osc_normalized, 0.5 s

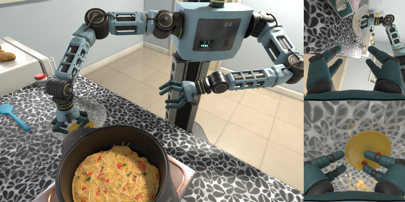R 304 -649 24, -1 -1 -100, -29 96 0, 37, tips 19 -27 111, 19 26 111, -19 26 110, -19 -26 111. L 285 -251 155, -16 -90 -40, -7 -39 92, 60, tips 19 39 131, 19 -37 131, -19 -37 131, -19 38 131. Camera 881 -424 635, -76 15 -63, 15 99 4

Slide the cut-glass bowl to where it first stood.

[-0.013, 0.048, 0.230, 0.010, -0.008, 0.014, 0.20, 0.000, -0.021, 0.019, 0.000, 0.027, 0.026, 0.000, 0.022, 0.026, 0.000, -0.026, 0.025, 0.000, 0.000, 0.000, 0.000, 0.000, 0.000, -0.08, 0.000, 0.000, 0.000, 0.000, 0.000, 0.000, 0.000, 0.000, 0.000, 0.000, 0.000, 0.000]
